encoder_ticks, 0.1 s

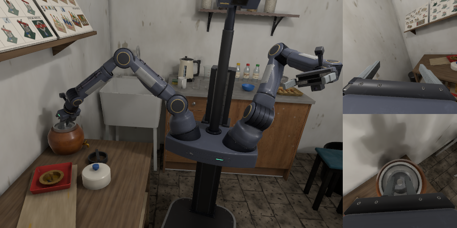R joints 67 32 0 79 -51 34 -105, 206 -787 154, -15 -51 -84, -96 28 0, 26. L joints 9 -37 -19 118 56 61 67, 320 282 567, 83 -55 -7, -53 -74 -41, 110. Torso joints 574. Base. Camera 1146 65 756, -88 -24 -41, -28 96 6
2815,2408,2043,2944,1471,2429,850,26,2152,1622,1831,3386,2691,2740,2807,110,574,0,0,2048

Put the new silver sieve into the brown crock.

2814,2408,2043,2944,1470,2430,850,36,2152,1622,1831,3386,2691,2740,2807,110,574,0,0,2048
